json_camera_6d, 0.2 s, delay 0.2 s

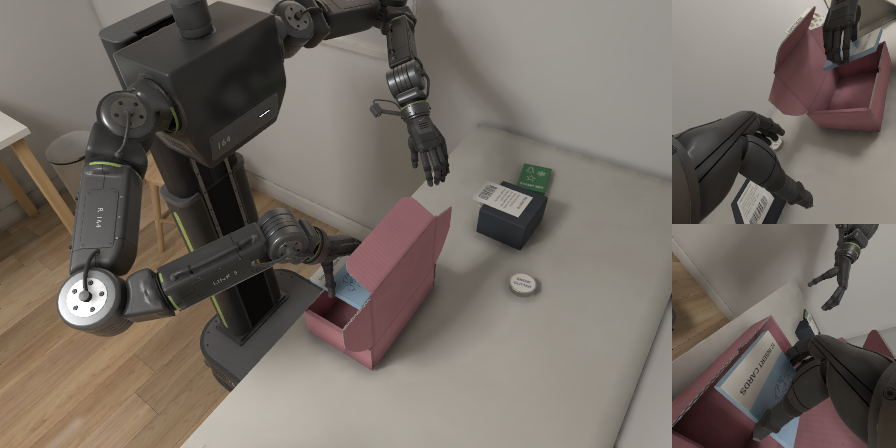R 24 96 939, 33 78 53, 63 -60 50, 80, tips 12 -12 103, 18 80 105, 3 81 105, -10 76 101, -23 75 92. L 191 -113 1075, 15 82 55, -27 -50 82, 79, tips 13 6 104, 17 -85 105, 3 -85 105, -11 -85 102, -23 -82 89. Base. Camera 1665, -9 -70 -71
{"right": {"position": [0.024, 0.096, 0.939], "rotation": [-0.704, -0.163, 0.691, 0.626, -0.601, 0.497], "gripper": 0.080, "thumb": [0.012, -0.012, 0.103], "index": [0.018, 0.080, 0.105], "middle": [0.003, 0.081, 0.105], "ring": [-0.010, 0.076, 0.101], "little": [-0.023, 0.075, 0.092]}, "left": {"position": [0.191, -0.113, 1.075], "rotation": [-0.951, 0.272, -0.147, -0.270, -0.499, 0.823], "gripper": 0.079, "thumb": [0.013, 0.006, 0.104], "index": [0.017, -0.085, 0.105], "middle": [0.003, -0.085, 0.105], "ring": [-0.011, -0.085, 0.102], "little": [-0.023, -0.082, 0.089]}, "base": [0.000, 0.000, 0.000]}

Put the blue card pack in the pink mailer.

{"right": {"position": [0.070, 0.110, 0.976], "rotation": [-0.724, -0.134, 0.677, 0.600, -0.605, 0.523], "gripper": 0.065, "thumb": [0.012, 0.005, 0.107], "index": [0.017, 0.068, 0.106], "middle": [0.003, 0.075, 0.105], "ring": [-0.011, 0.075, 0.102], "little": [-0.023, 0.075, 0.092]}, "left": {"position": [0.191, -0.113, 1.075], "rotation": [-0.951, 0.272, -0.147, -0.270, -0.499, 0.824], "gripper": 0.079, "thumb": [0.013, 0.006, 0.104], "index": [0.017, -0.085, 0.105], "middle": [0.003, -0.086, 0.105], "ring": [-0.011, -0.084, 0.102], "little": [-0.024, -0.085, 0.087]}, "base": [0.000, 0.000, 0.000]}
